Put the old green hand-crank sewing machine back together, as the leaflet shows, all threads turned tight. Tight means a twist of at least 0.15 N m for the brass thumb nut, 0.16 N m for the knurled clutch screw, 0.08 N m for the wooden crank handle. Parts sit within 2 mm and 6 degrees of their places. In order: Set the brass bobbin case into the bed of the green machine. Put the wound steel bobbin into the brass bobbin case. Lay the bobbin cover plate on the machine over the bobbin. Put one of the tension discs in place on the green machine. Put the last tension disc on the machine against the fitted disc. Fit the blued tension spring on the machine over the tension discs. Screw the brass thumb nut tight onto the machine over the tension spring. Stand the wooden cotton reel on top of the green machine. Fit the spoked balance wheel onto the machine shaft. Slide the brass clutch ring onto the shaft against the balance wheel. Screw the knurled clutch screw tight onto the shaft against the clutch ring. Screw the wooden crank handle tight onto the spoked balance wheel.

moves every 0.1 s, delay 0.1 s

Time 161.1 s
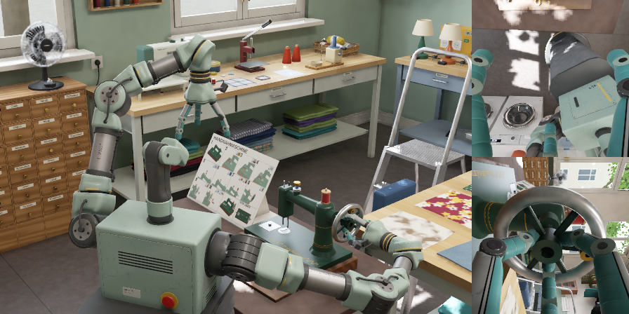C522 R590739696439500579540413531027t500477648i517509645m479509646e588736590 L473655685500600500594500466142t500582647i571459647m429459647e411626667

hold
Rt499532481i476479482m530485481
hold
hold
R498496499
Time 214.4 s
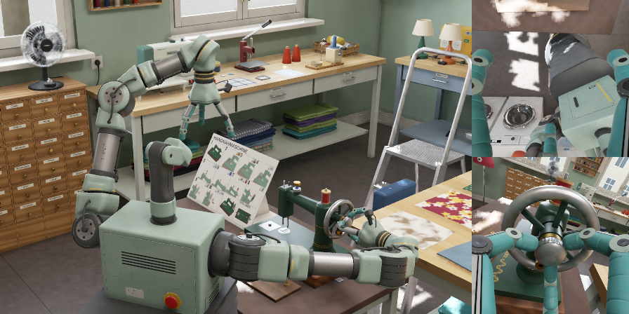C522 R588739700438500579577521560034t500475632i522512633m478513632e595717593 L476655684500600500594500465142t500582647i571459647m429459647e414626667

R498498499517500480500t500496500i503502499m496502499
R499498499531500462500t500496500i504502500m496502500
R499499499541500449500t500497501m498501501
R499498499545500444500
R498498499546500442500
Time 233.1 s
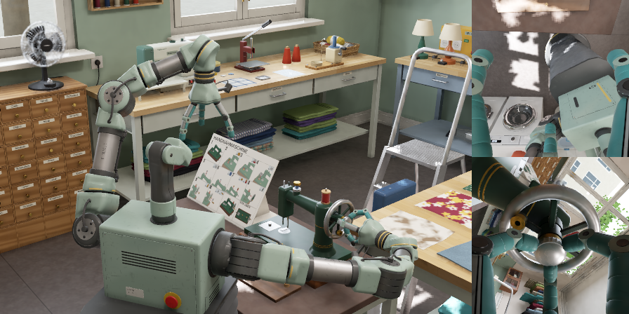C522 R588739700438500579501400501031t500476632i521511631m480512631e594724591 L476655684500600500594500465142t500582647i571459647m429459647e414626667

R498498498459500550500
R498498498459500550500m508490493
R498497499462500548500
R499498499473500534500i487499494m506487493
R499499499485500518500t500508495i488503495m506483493
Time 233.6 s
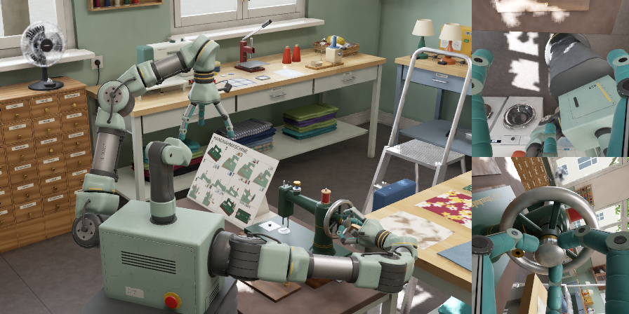C522 R587739700438500578564443551031t500476632i522504631m483519631e594721592 L476655684500600500594500465142t500582647i571459647m429459647e414626667

Ri488506496m504480493
hold
Rt500510495m502479493
Rt500508496i494500498m504485495
Rt500503499i498500499m502496499
Rt500499500i501500500m500501500
Rt500498500i502501500m498501500
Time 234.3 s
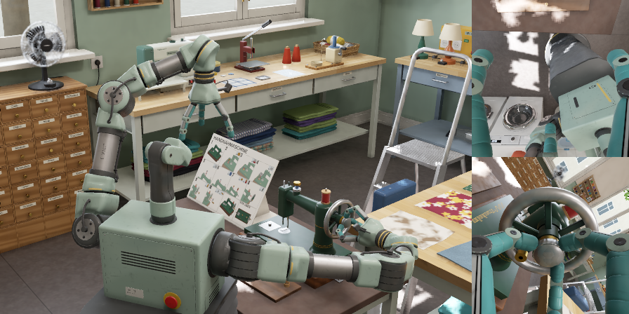C522 R587739700438500578569453555032t500475632i520508631m484520631e595720592 L476655684500600500594500465142t500582647i571459647m429459647e415626667

Rt500496500i502501500m496500500
Rt500495501i503502500m495500500
Rt500496500i505505500m493500500
Ri505507501m493497501
R499498499m495496501
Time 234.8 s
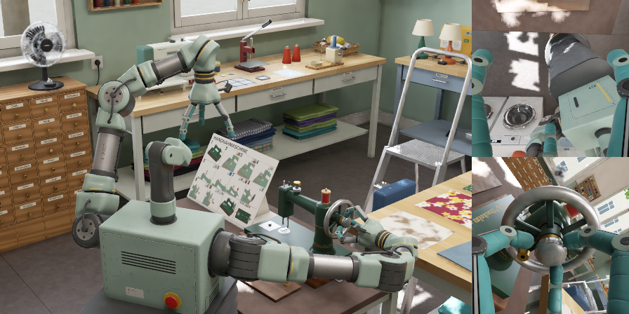C522 R588740700438501578569454555043t500469633i525512631m478521631e595720592 L476655684500600500594500465142t500582647i571459647m429459647e414626667

R502498495i501503501m497496501
R505498490m498497501
R509499481501500497500
R509500473501500491500
R495504467502497476500
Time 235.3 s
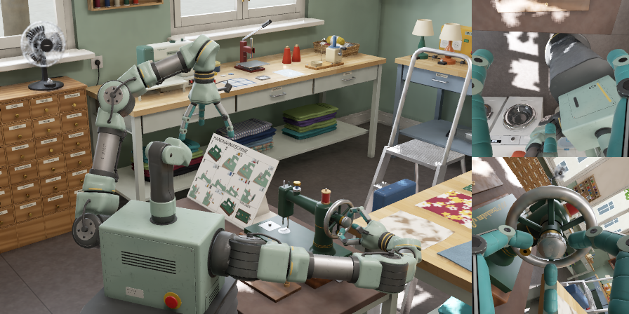C522 R590740696438501578568452555046t500469632i527516632m473516633e595720590 L476655684500600500594500465142t500582647i571459647m429459647e414626667

R476508464503494461500
R461511464504490450500
R455512465504487447500
R453512468503482447500
R453513471501479448500
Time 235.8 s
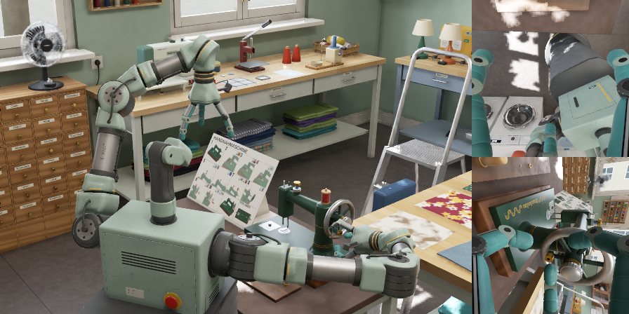C522 R578746681441537572520421558046t500469632i527516632m473516633e595711573 L476655684500600500594500465142t500582647i571459647m429459647e414626667

R452513478500474450500
R452514486499471452500
R455515497497467454500e505494541
R459518506495465456500e504492560 Le503501500
R464520514493462459500
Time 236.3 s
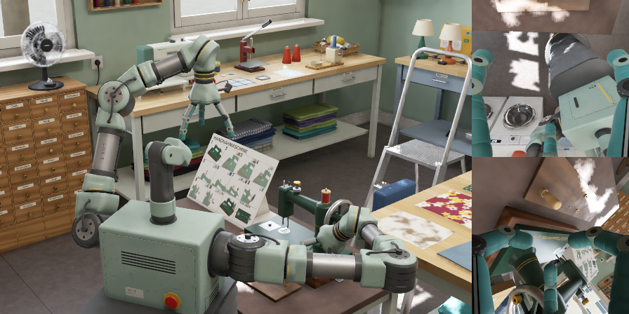C522 R558754674458577548441436549046t500469632i527516632m473516633e595707574 L476655684500600500594500465142t500582647i571459647m429459647e414626667

R467523518490460461500
R469523520487458465500
R470524521485457468500
R471523520484459473500e468479590
R475520517485463478500
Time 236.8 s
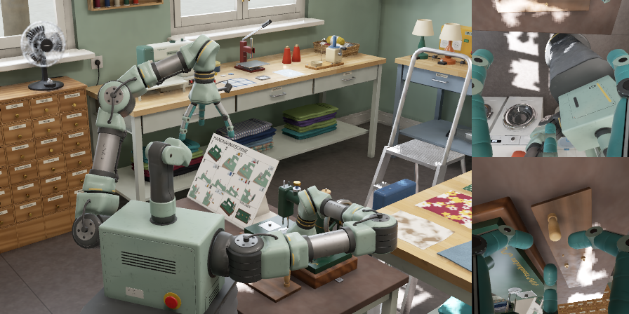C522 R545765681487598514401486503046t500469632i527516632m473516633e592702610 L476655684500600500594500465142t500582647i571459647m429459647e415626667

R483512511489475486500
hold
hold
hold
hold
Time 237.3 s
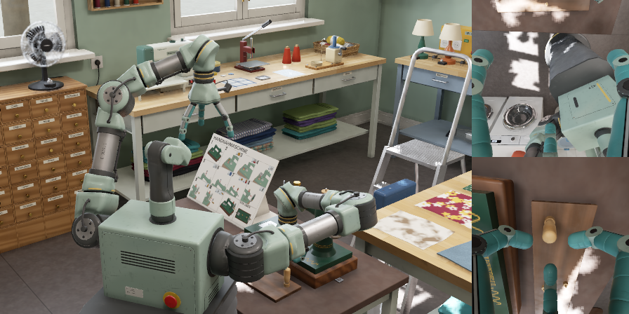C522 R540770685500600500403500475046t500469632i527516632m473516633e583696631 L476655684500600500594500465142t500582647i571459647m429459647e415626667

hold
hold
hold
R499500500
hold
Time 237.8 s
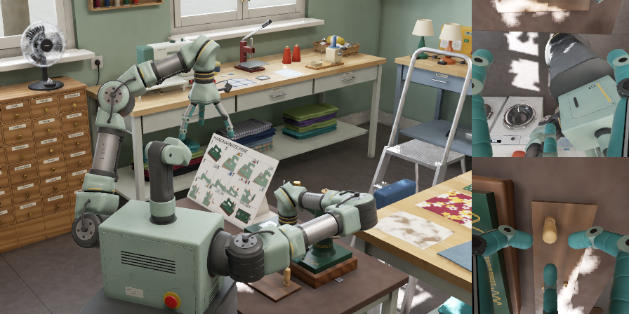C522 R540770685500600500403500476046t500469632i527516632m473516633e583696631 L476655684500600500594500465142t500582647i571459647m429459647e415626667

hold
hold
hold
R499506499t500504500i496497500m504497500
R500514498
R500520498m504497500
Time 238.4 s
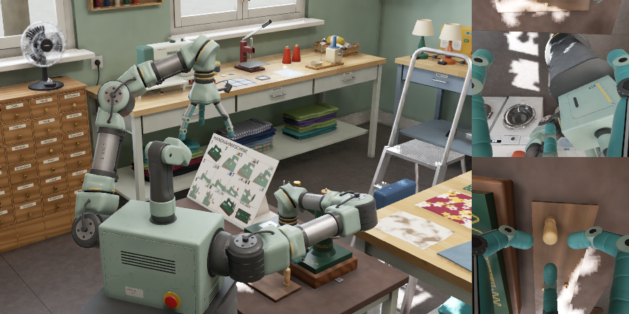C522 R540771685500600500403500476042t500471632i526515632m475514633e583697631 L476655684500600500594500465142t500582647i571459647m429459647e415626667

R500519498t500502500i498499500m501499500
R500515499t500503499i496498498m504498498
R500510499t500503500i497499500m502499500
R499505499t500502499i496498498m504498498
Rt500505498i492496496m508496496
